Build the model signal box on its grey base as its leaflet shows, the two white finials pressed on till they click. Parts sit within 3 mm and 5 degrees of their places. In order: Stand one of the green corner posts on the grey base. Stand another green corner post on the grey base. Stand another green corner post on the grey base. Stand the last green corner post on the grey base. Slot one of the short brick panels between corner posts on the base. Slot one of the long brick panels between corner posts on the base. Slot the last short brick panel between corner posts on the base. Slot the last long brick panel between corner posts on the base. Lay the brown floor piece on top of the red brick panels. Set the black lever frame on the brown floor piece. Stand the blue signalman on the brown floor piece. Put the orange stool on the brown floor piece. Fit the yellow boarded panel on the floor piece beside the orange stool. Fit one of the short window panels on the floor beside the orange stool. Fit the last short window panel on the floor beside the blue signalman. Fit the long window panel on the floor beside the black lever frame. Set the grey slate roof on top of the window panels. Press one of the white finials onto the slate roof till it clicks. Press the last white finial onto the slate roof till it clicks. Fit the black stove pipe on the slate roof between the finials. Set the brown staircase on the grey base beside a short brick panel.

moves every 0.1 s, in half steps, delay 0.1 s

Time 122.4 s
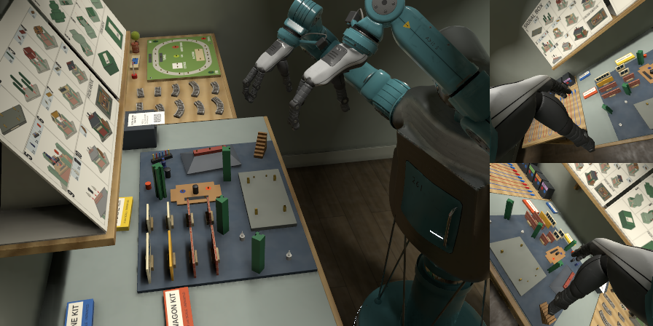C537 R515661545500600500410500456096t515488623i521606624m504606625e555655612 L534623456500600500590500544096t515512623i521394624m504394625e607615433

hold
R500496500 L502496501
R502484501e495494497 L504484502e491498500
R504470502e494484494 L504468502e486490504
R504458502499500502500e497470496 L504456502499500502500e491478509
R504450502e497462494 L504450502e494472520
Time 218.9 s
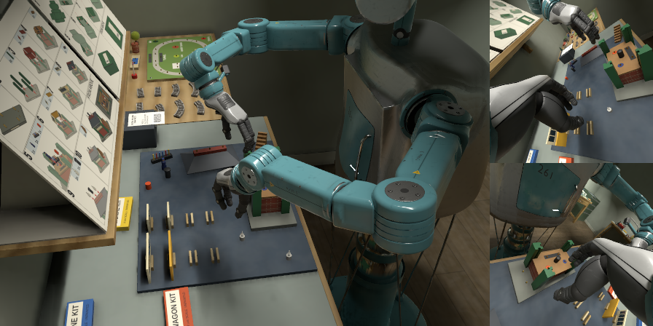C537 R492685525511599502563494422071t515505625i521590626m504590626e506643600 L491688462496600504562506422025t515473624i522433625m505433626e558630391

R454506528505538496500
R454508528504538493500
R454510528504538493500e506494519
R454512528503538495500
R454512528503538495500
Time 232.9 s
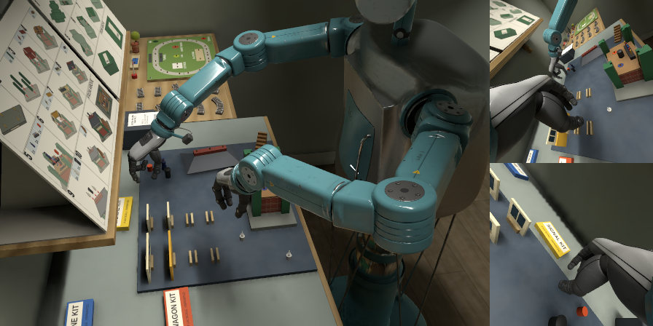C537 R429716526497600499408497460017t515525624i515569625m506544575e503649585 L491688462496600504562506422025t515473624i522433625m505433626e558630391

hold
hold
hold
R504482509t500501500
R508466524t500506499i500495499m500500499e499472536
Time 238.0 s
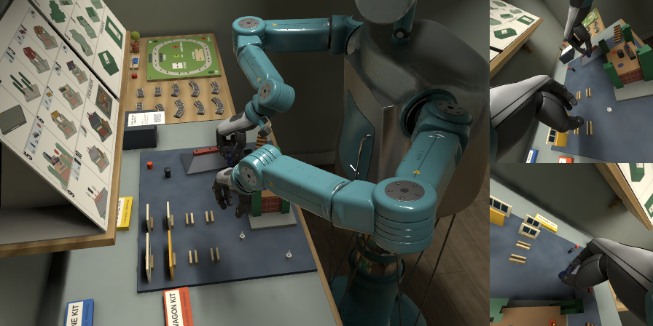C537 R491691515496600501407496535000t515538624i516558625m507545563e502636579 L491688462496600504562506422025t515473624i522433625m505433626e558630391

R585494446501536498500e516478389
R573510455501532498500e519504408
R553530469501522498500e516522436
R527544483500512500500e511528463
R511546492t501508497i501491497e505534487
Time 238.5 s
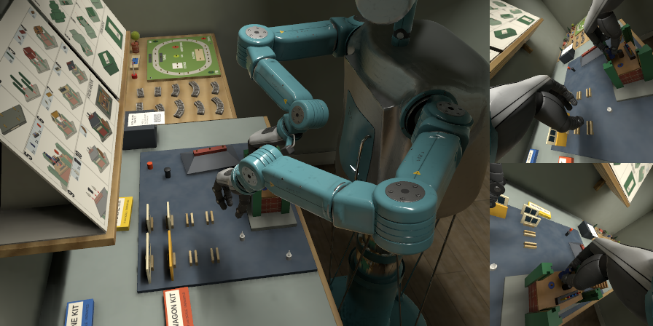C537 R510695504497600503419496559000t515538624i516558625m507545563e505634552 L491688462496600504562506422025t515473624i522433625m505433626e558630391

R504534497t501505498i501495498e501530498
R500516500498500499500m500500501
Rm500500502
hold
hold
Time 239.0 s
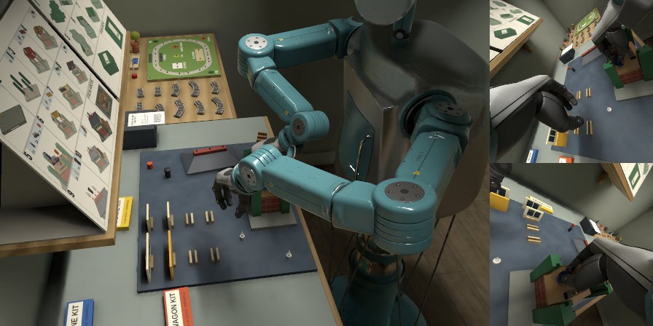C537 R510700504497600502420497559000t515537624i516559625m507545564e506638552 L491688462496600504562506422025t515473624i522433625m505433626e558630391

R504502500501500503500
R506504501
R506508501501500503500
R502510501
R500512500
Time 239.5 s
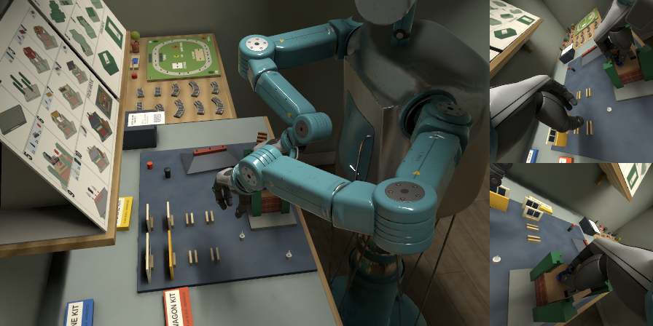C537 R511701504495600503420495559000t515537624i516559625m507545565e506639551 L491688462496600504562506422025t515473624i522433625m505433626e558630391

R500514500
hold
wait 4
R500500500t500503499i500497499
R500498500t500501500i500499500
Rt500499500i500501500
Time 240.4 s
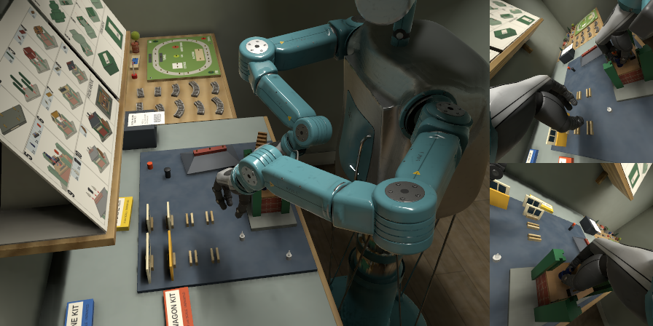C537 R511703504495600503420495559000t515537624i516559625m507545565e506640551 L491688462496600504562506422025t515473624i522433625m505433626e558630391

Rt500498500i500502500
Rt500498500i500502500
Rt500497500i500503500
Rt500494500i499504500m500500502
R500496500m500501504
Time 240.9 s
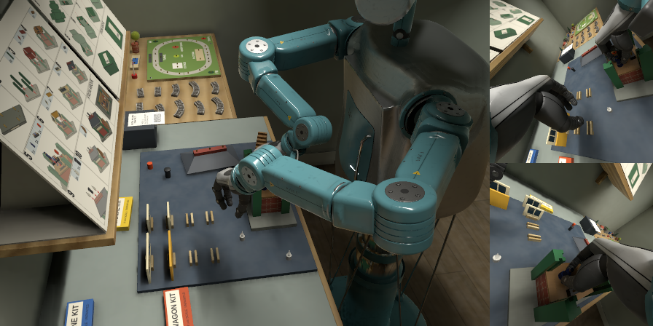C537 R511702504495600503420495559005t515534624i516562625m507545565e506640551 L491688462496600504562506422025t515473624i522433625m505433626e558630391

R500480500t500496500m500499506
R500462500t500498500i500501500m499500504e499466502
R494448503500498500500e497450505
R484444509500494500500m500500502e494448520
R454458523500484500500m500500502e489442546
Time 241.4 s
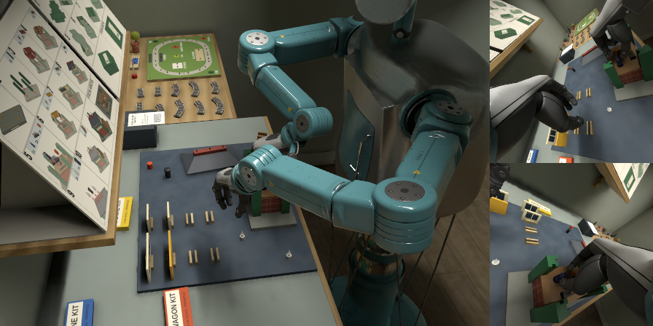C537 R511695504495600502420495559011t515529624i515565625m506544570e506634552 L491688462496600504562506422025t515473624i522433625m505433626e558630391

R426476538500474500500t500496500i500503500m500500502e489426571
R409494549501468498500m500500502e489444589
R403504551501464498500i500503500e492470597
R400512551498464499500e495490604
R402516552498464499500m500499501e501500598
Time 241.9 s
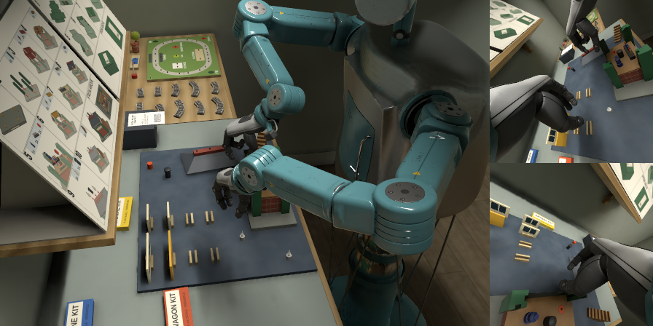C537 R489690515496600501407496536016t515525624i515568625m506544573e503620576 L491688462496600505562506422025t515473624i522433625m505433626e558630391

R402522552500466500500e504508590
R403526551500466500500e508514583
R401526550500464500500e511514574
R403528551500464500500e511516560
R405532552500466500500
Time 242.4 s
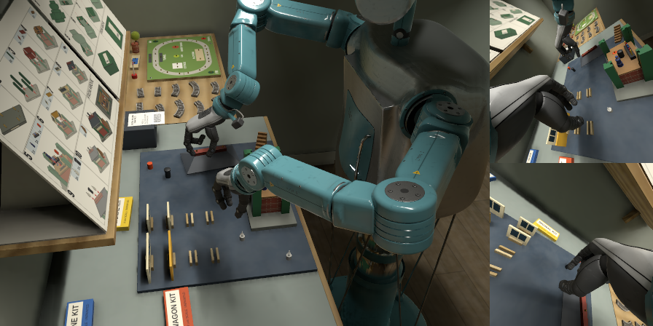C537 R464696529497600500400497504016t515525624i515569625m506543574e505623596 L491688462496600505562506422025t515473624i522433625m505433626e558630391

R406534550499466502500
R406540550500466500500
R407542548500468500500
R410548545500468500500e494532490
R417552542500470500500
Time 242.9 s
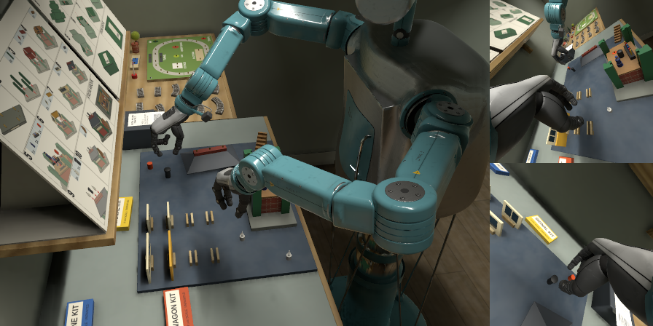C537 R441705541497600500403497476016t515525624i515569625m506543574e506629602 L491688462496600504562506422025t515473624i522433625m505433626e558630391

R438548528499480502500
R464542517499488502500
R486526506
R496510500
hold
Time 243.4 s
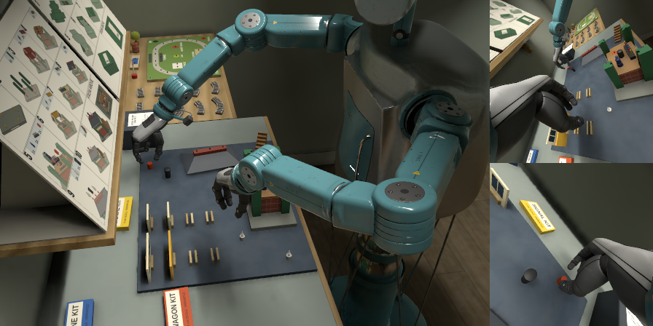C537 R427716548497600499408497461016t515525624i515569625m506543574e504639597 L491688462496600504562506422025t515473624i522433625m505433626e558630391

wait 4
R501500498
hold
hold
hold
R500500509
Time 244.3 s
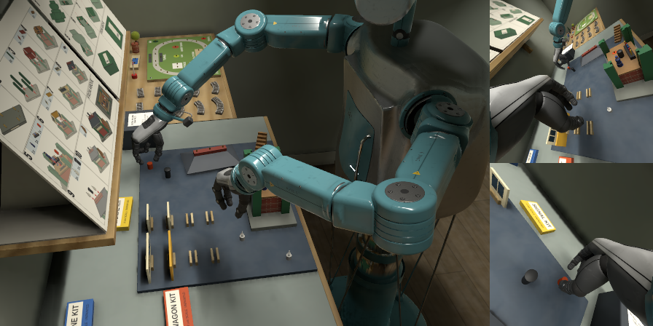C537 R428716547497600499408497461016t515525624i515569625m506543574e504639597 L491688462496600504562506422025t515473624i522433625m505433626e558630391

R498500517
R497500514
hold
hold
hold
hold
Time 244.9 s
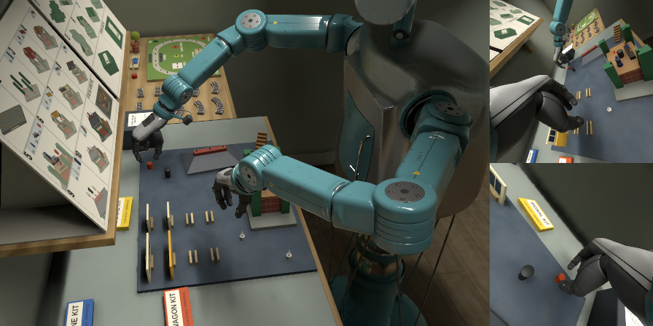C537 R427716550497600499408497461016t515525624i515569625m506543574e505639598 L491688462496600504562506422025t515473624i522433625m505433626e558630391

hold
R501518503498498499500
R501532503t501502500i500498500
R499530502t501504500i500496500
R498514499t500504500
Rt500504500i500496500
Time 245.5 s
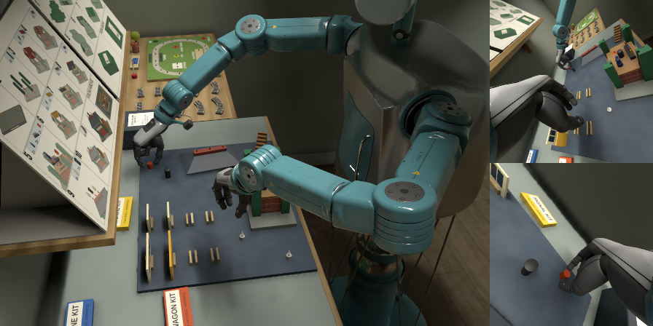C537 R427721550498600498408497460011t515528624i516566625m506543574e505643597 L491688462496600504562506422025t515473624i522433625m505433626e558630391

Rt500503500i500496500
Rt500503500i500496500
Rt500503500i500495500
Rt500503500i500495500
Rt500503500i501495500
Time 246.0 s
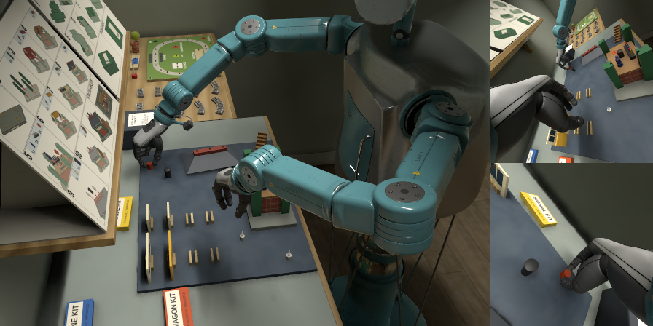C537 R427721550497600498408497460005t515532624i516561626m506543574e505643597 L491688462496600504562506422025t515473624i522433625m505433626e558630391

Rt500502500i501497499
Rt500507498i501493497m500500498
Rt501512496i502489495m500500497
Rt501513496m500500497
Ri502488496m500500497
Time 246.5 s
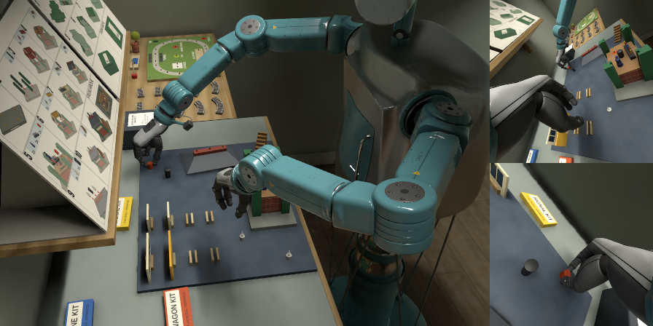C537 R427721550497600498408497460003t515533624i516558625m506543572e505643597 L491688462496600504562506422025t515473624i522433625m505433626e558630391

R500496500m500500497
R503478499m500500497
R508454497500498500500m500500497e501462514
R530440491500492500500
R555438482500484500500m500500497
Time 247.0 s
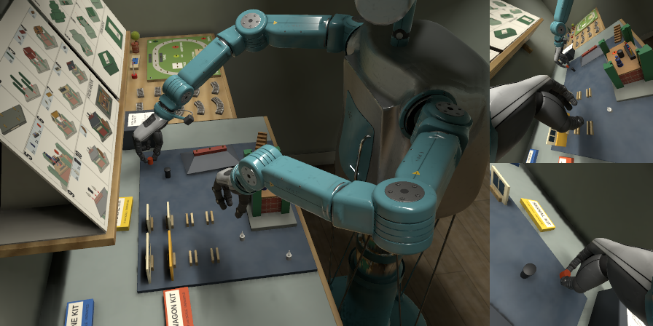C537 R429715549497600498409497459003t515533624i516558625m507544568e505639599 L491688462496600505562506422025t515473624i522433625m505433626e558630391

R576442472500478500500
R587448469500476500500
R592454467501474498500t502513496m500501497
R595456466501474498500e521466534
R597458465499472497500e521464529
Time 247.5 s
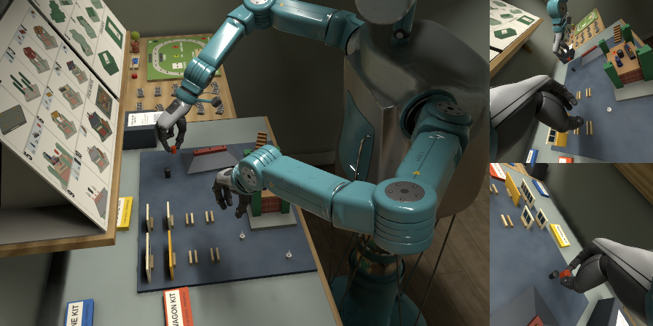C537 R449701542497600498419496441003t515533624i516558625m507544564e510627611 L491688462496600505562506422025t515473624i522433625m505433626e558630391

R597460465499472497500
R597462465501472498500
R597464465500472500500
R596466465498472499500e514476512
R598468464499472497500
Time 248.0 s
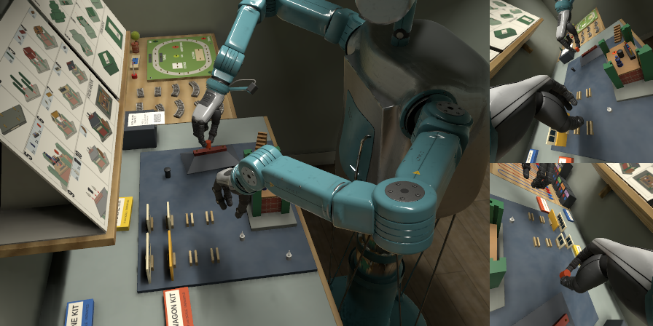C537 R475690533497600497436496423003t515533624i516558625m507545563e515620617 L491688462496600505562506422025t515473624i522433625m505433626e558630391

R598472464501472498500
R598478464501472498500
R593496465501474498500
R584516470501476498500
R560546480499482497500e482526483
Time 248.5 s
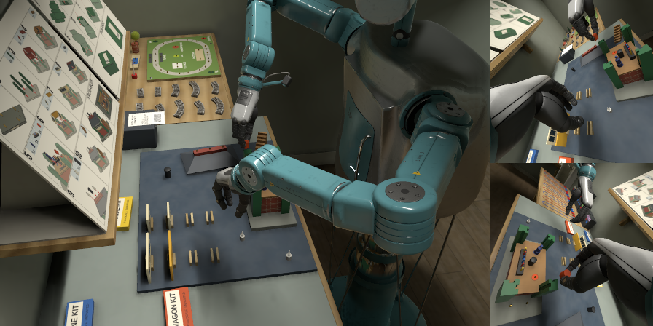C537 R500686524499600497457497410003t515533624i516558625m507545563e516616617 L491688462496600504562506422025t515473624i522433625m505433626e558630391

R536568487498490499500e481546485
R516570495e484550492
R505556498500498500500
R500530500
R500512500
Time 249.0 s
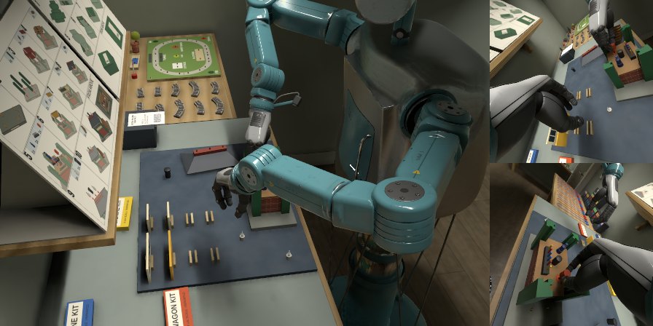C537 R507701521499600497464497407003t515533624i516558625m507545563e511627613 L491688462496600504562506422025t515473624i522433625m505433626e558630391

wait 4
R499500502
hold
hold
hold
R496500498503500499500
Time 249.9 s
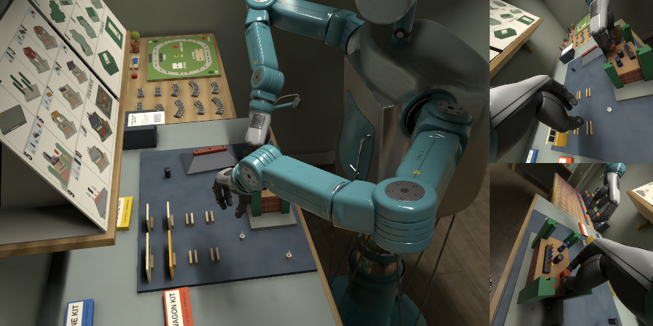C537 R507701521499600497464497407003t515533624i516558625m507545563e512627613 L491688462496600504562506422025t515473624i522433625m505433626e558630391

R496502500504500500500
R498508499504500500500t503513496i501489497
R500510500
R500512500
R500512500
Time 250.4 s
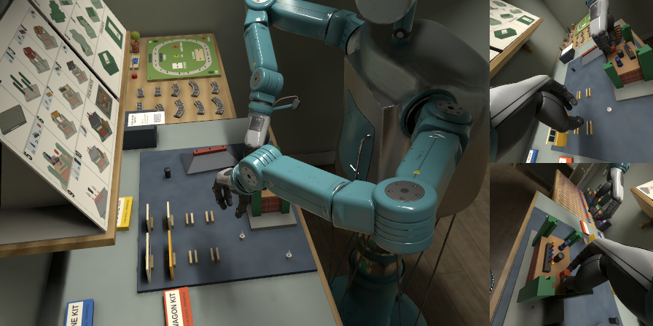C537 R507703521500600500464499407003t517534624i516559626m507545563e511627612 L491688462496600504562506422025t515473624i522433625m505433626e558630391

hold
hold
Rt500511496i502488495
hold
hold
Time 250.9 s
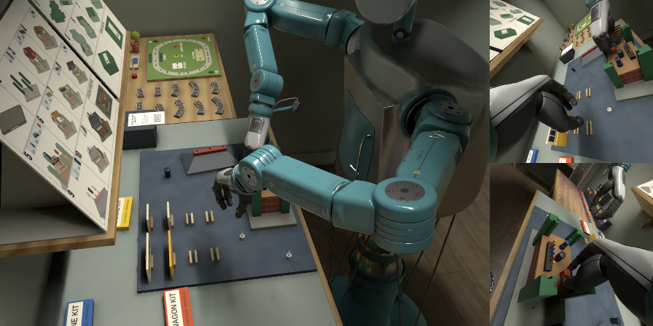C537 R507704521500600499464499407003t517534624i516559625m507545563e511628612 L491688462496600504562506422025t515473624i522433625m505433626e558630391

hold
hold
Rt500506498i501494498 L489498499500492500500t500498499m500501499
R500498500t501500500i500500501 L479496498500484500500t500494499i499502500m500502499
Rt500499500i500501500 L468500497500474500500t500498500i499501500m500502500
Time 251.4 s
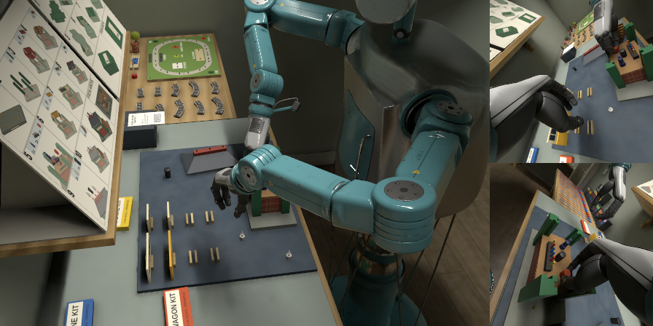C537 R507704521500600500464499407004t517533624i516560625m507545563e511628612 L489687462496600504566506425023t515471624i521433625m505434625e557629392

Rt500498500i500501500 L462508496502466501500t500498500m500501500
Rt500498500i500502499 L458514494502464501500t501493498i500505499m500503499
Rt500497500i500503500 L456518493501464503500t500499500i500501500m499500500
Rt499495500i499506500m500499504 L456520493499464502500t500495499i500504499m500502500
R498496499t499496500 L455522495500462500500t499505502i500498501m500499501
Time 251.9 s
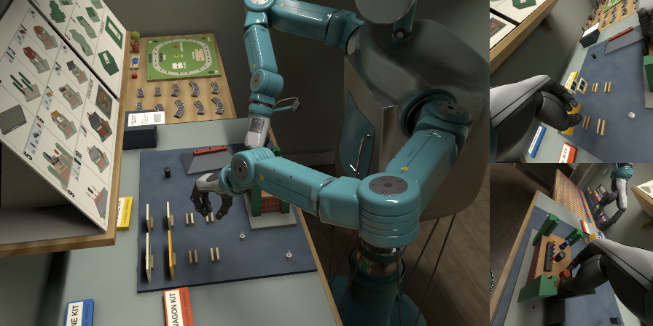C537 R507704521500600500464499407009t517530624i516563625m507545563e511628612 L479691460494600504584507447015t516467623i521437625m504436625e553630394

R500482500m500499508 L455522495502462501500
R499462502 L455524495501462503500t500505501e470510523
R493440510 L456524493499464502500t500502500
R482422522m499501503 L457524495499464502500
R467420537m499500502e541434542 L457526495499464502500
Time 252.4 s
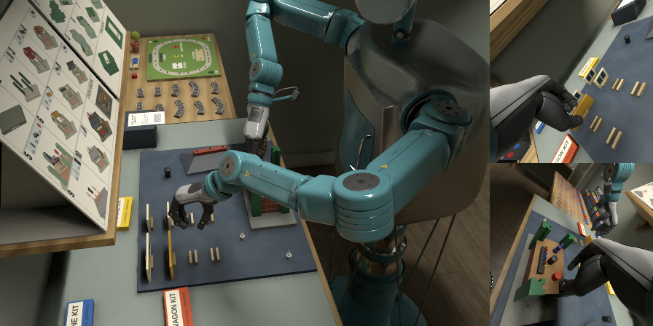C537 R506694523499600500464499407013t516527624i515567625m507543571e512622613 L467697458493600502597507478021t515471624i521435626m504436625e545633400

R454430553497500501500m500500502e549454549 L457528495500464500500
R445442561m500500502 L455530495502464501500
R441452568498500499500 L459534496501466503500
R439460572498500499500 L468536497499474502500
R437468573497500501500 L479532498499482502500
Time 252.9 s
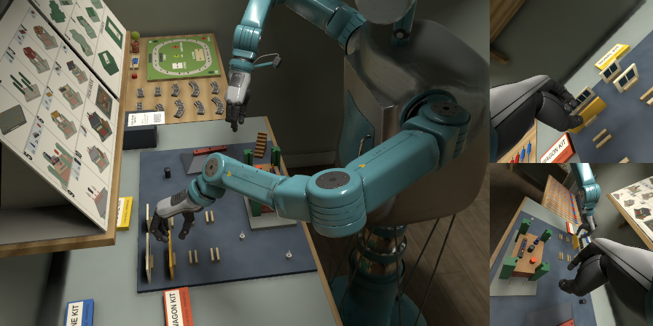C537 R492678538499600497463497407014t516527624i515567625m506543574e524613626 L456705457492600500599508510021t515471624i521435626m504436625e536639409

R436478575497500501500 L490518497
R438486571 L498506499500498500500
R454500553
R472512532499500502500
R487512516
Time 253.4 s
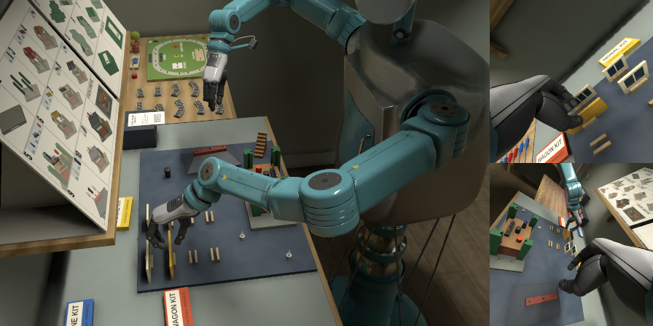C537 R477674555499600495463495407014t516527624i515567625m506543574e531620635 L454708457492600499599508515021t515471624i521435626m504436625e534642413

hold
hold
hold
hold
L500522500
L500542500t500497500i500503500m500503500
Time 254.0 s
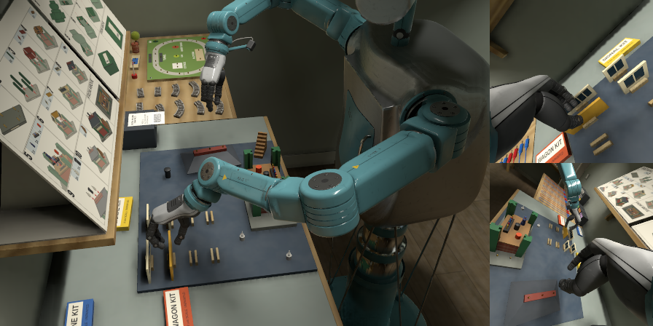C537 R477675556498600495463495407014t516527624i515567625m506543574e531621635 L454708457492600499599508515021t515471624i521435626m504436625e534642413

L500536500t500495500i500506500m500505500
L498516499t500495500m500505500
R500500500 Lt500495500i500506500m500505500
Lt500496500i500506500m500505500
L500502500t500496500i500506500m500505500
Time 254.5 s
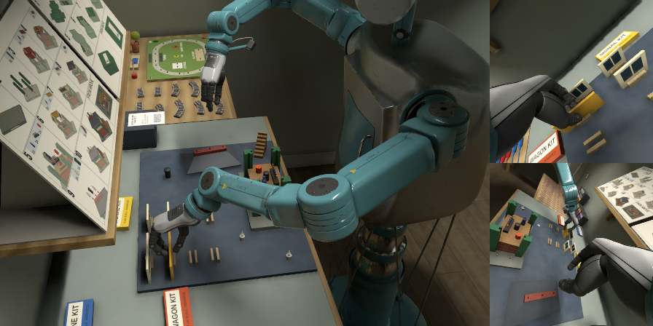C537 R477675556498600495463495407014t516527624i515567625m506543574e531621635 L454714457492600499599508515007t515465624i521443626m504442626e534645414

Lt500496500i500506500m500505500
Li500505500m500505500
Lt500495498i500505498m500501499
Lt501488496i499508496m500502498
L500498500t502483493i499510495m500503497e497490501
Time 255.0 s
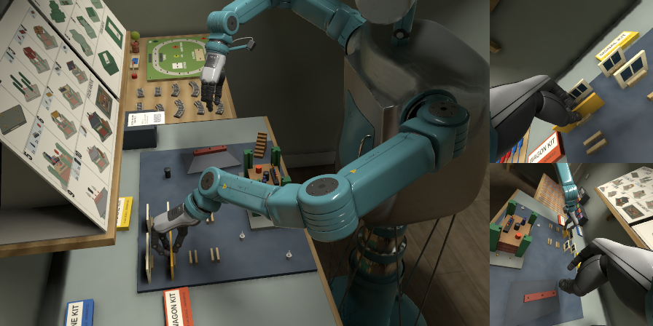C537 R477675556498600495463495407014t516527624i515567625m506543574e531621635 L454715457492600499599508515002t515464625i521448626m504446625e534645414

Re499494497 L502480501i499508496
L504458505i500507496
L519444524t502484494
L537442545
L554446560
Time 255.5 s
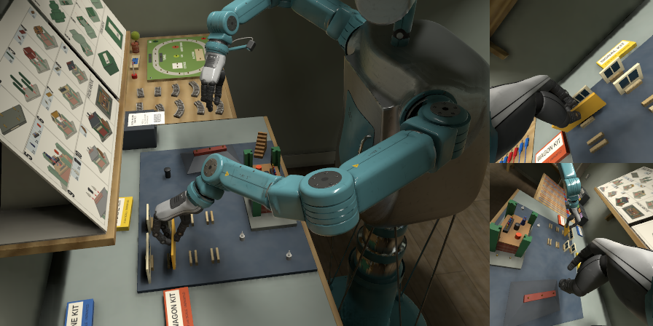C537 R477675556498600495463495407014t516527624i515567625m506543574e531620635 L458704462492600499599508515001t515462624i521447626m504445625e534640412

L561448568
L565452575e486472518
L566456576t502486495i499510496m500505498e482470526
L567458578e479474532
L567460578e476478542
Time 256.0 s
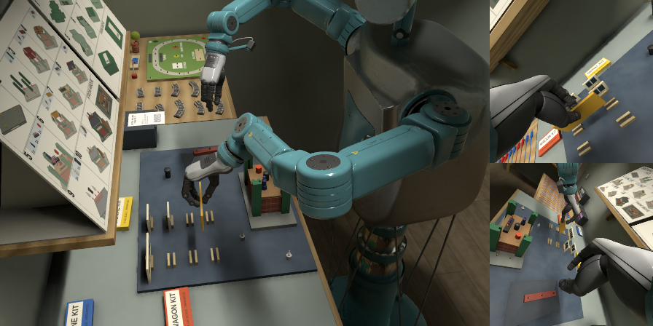C537 R477675556498600495463495407014t516527624i515567625m506543574e531620635 L473693479492600499598508515001t515462624i522447625m504445625e532634415

L567462578
L570464578
L569466579
L567468578e472480574
L566476576e475482577
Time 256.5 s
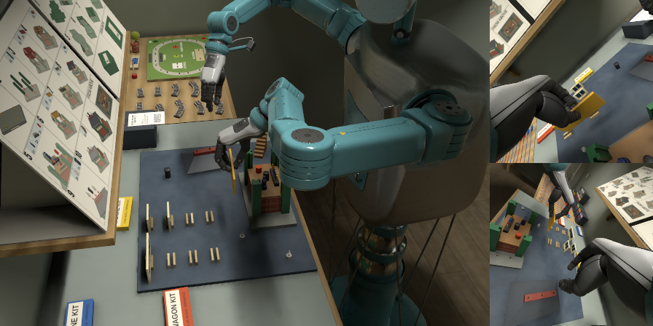C537 R477675556498600495463495407014t516527624i515567625m506543574e531620635 L493682501492600499598508515001t515462624i522447625m504445625e523628433

L563486569e480490573
L543504547
L521520525
L505518507
hold
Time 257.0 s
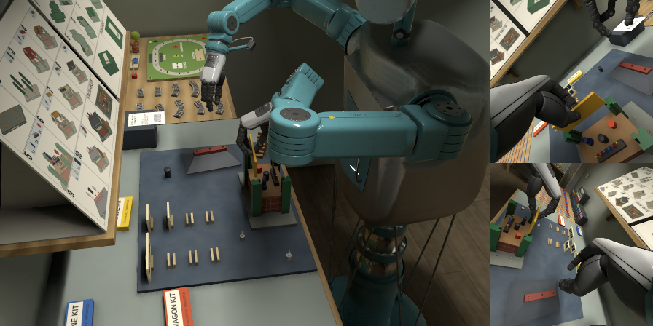C537 R477675556498600495463495407014t516527624i515567625m506543574e531620635 L503683512492600499599508515001t515462624i522447625m504445625e520629445

hold
L500500500
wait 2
L500502500498498499500
L499502502496498498500
L497502501494496499500
L498500499494496499500
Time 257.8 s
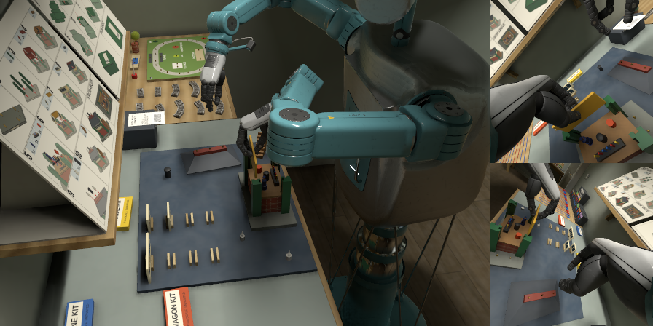C537 R477675556498600495463495407014t516527624i515567625m506543574e531620635 L503684512493600498598508516001t515462624i522447625m504445625e520629445

L500500500496496500500e500488513
L499502502496496500500e500482513
L499506502t503486495i498511495e500484509
L500512500e501488507
L500514500
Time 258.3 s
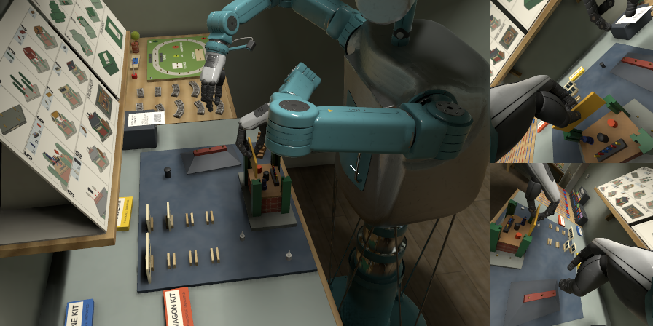C537 R477675556498600495463495407014t516527624i515567625m506543574e531620635 L503684512493600493598508519001t515462624i521447625m504446625e520626449

L500514500
hold
hold
hold
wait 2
L499526497505502498500
